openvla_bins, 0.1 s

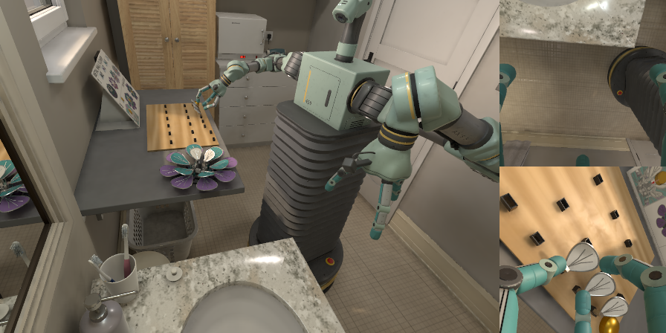R -242 -325 1384, -72 66 21, -57 -74 36, 41, tips 0 -28 147, 24 14 147, -25 15 147. L 247 78 567, -9 81 58, -79 -41 45, 142, tips 0 82 147, 71 -41 147, -71 -41 147. Base. Camera 645, 9 -81 -58

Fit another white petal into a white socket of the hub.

128 128 128 128 128 128 73 128 128 128 128 128 128 128 128 128 128 128 128 128 128 128 255 128 128 128 128 128 128 128 128 128 128 128 128
